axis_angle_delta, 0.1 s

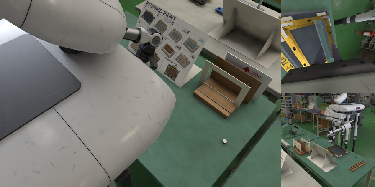R 465 201 139, -64 1 -77, -77 0 64, 25. Base. Camera 32 -315 931, 42 43 -80, 72 -69 1

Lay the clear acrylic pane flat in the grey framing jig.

position: 0.0 0.0 0.0; rotation: 0.79 0.60 0.06 0.1; gripper: 3.2
base: 0.0 0.0 0.0
